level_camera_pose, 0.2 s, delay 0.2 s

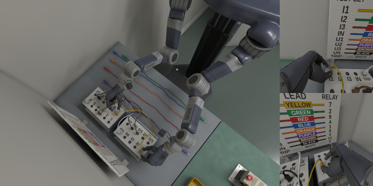R -181 951 253, 3 77 -64, -98 -10 -17, 11, tips 15 28 124, 15 64 125, 7 44 71, -10 41 63, -21 39 59. L -24 951 22, -61 77 20, 42 9 90, 8, tips 18 -31 124, 15 -64 126, 6 -46 65, -10 -42 57, -22 -41 52. Base. Camera 1082, -4 94 34, 100 5 0
R455738313503577436402490483011t500500500i500500500m500500500r500500500l500500500 L494738255439577520542509590008t500500500i500500500m500500500r500500500l500500500 B500500500

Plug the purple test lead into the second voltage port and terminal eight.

R453730318498590457406484471009t500501500m500500503r500500503 L499730255460591510547511588010t498501500i500500499m500502507r500503508l501502505
